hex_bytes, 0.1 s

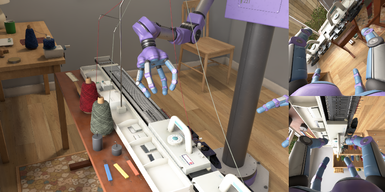R 76 556 1105, 25 77 -59, 87 -45 -22, 85, tips 0 -52 179, 52 0 179, 0 52 179, -53 0 179. L 505 603 935, -82 52 -22, -26 -1 97, 195, tips 0 110 179, 110 0 179, 0 -110 179, -110 0 179. Camera 728, 1 47 88, 100 -3 0

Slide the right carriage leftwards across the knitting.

8087FE7F580080080090D800800800800800800800800800800800800800800800800800800000800800800800800800800800800800800800
